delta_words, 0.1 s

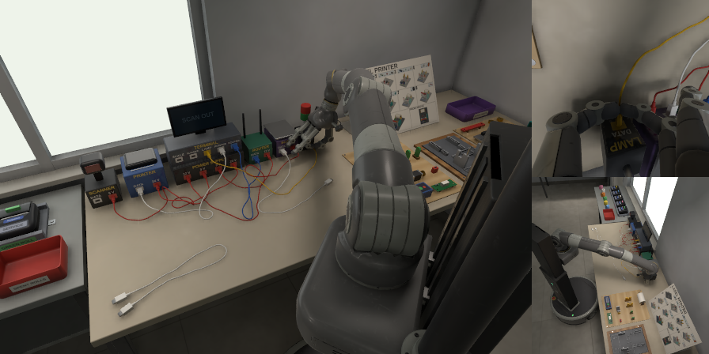R 172 782 1149, -28 95 -11, -86 -31 -40, 0, tips 0 -13 159, 30 106 171, 0 8 161, -30 99 175. Base. Camera 816, -1 63 78, 100 2 0

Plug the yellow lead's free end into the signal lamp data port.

R right 2 near 5 cw 1 open 1t500506496i500502499m500490494r500499500 B500500500
